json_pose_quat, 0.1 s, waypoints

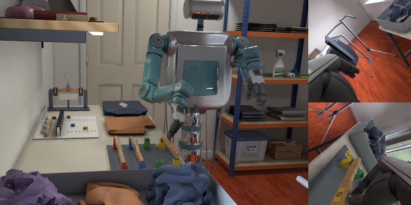R 572 -255 114, -1 -41 -91, 100 -6 2, 0, tips 15 36 125, 17 50 125, 7 44 66. L 545 118 266, 0 0 -100, -100 0 0, 96, tips 15 12 123, 21 -106 124, 4 -106 125. Base. Camera 1902 -547 548, -96 16 -21, 15 99 4
{"right": {"position": [0.572, -0.255, 0.114], "rotation": [0.151, 0.714, 0.667, -0.148], "gripper": 0.000, "thumb": [0.015, 0.036, 0.125], "index": [0.017, 0.050, 0.125], "middle": [0.007, 0.044, 0.066]}, "left": {"position": [0.545, 0.118, 0.266], "rotation": [0.000, 0.707, -0.707, 0.000], "gripper": 0.096, "thumb": [0.015, 0.012, 0.123], "index": [0.021, -0.106, 0.124], "middle": [0.004, -0.106, 0.125]}, "base": [0.000, 0.000, 0.000]}

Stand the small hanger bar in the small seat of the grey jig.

{"right": {"position": [0.572, -0.255, 0.104], "rotation": [0.144, 0.714, 0.670, -0.143], "thumb": [0.017, 0.046, 0.122], "index": [0.017, 0.048, 0.124], "middle": [0.007, 0.043, 0.067]}, "left": {"position": [0.546, 0.118, 0.266]}, "base": [0.000, 0.000, -0.001]}
